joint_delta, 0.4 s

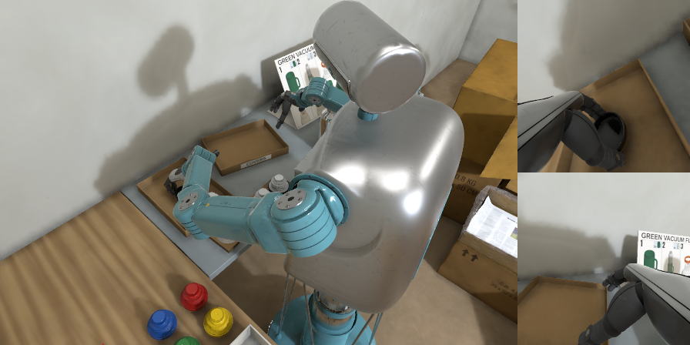R joints 1 41 0 129 18 -80 82, 452 -338 1015, 37 34 -86, 67 -74 0, 89, tips 15 -5 124, 21 99 125, 4 99 125. L joints 62 6 -82 59 26 -67 80, 581 44 874, -3 -3 -100, -97 -26 4, 71, tips 15 -4 124, 21 -90 125, 4 -90 125. Torso joints 400. Base. Camera -115 601 1796, 41 -59 -70, -83 -56 -1

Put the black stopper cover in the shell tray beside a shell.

R500500500500500500500501t500500500i500500500m500500500 L500500500500500500500507t500503500i500496500m500497500 B500500500
